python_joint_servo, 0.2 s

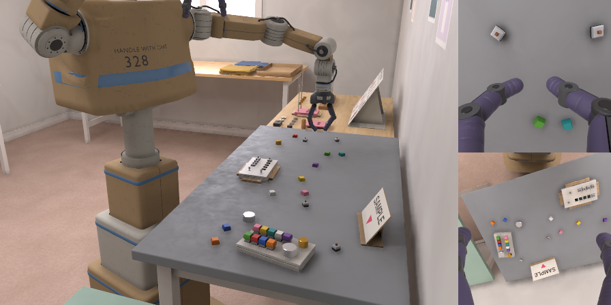R joints 149 -17 -132 52 70 103 -152, 283 27 1356, 0 0 -100, 0 100 0, 126, tips 0 -74 146, 0 74 147. L joints 81 63 -103 50 -71 10 -61, 350 615 914, 0 0 -100, 76 64 0, 23, tips 0 20 146, 0 -19 147. Torso joints 593. Base. Camera 1042 -830 1378, -59 74 -34, 78 62 -1
right.servo_j([2.602, -0.297, -2.304, 0.911, 1.219, 1.805, -2.648])
right.gripper.move(0.126)
right.move_thumb(0.000, -0.074, 0.146)
right.move_index(0.000, 0.074, 0.147)
left.servo_j([1.417, 1.105, -1.789, 0.876, -1.243, 0.169, -1.063])
left.gripper.move(0.023)
left.move_thumb(0.000, 0.020, 0.146)
left.move_index(0.000, -0.019, 0.147)
torso.move(0.593)
base.move(0.000, 0.000, 0.000)

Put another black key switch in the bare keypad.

right.servo_j([2.605, -0.293, -2.307, 0.918, 1.226, 1.802, -2.644])
left.servo_j([1.418, 1.108, -1.787, 0.886, -1.244, 0.164, -1.058])
left.gripper.move(0.024)
left.move_thumb(0.000, 0.021, 0.146)
left.move_index(0.000, -0.020, 0.147)
base.move(0.010, 0.046, -0.013)
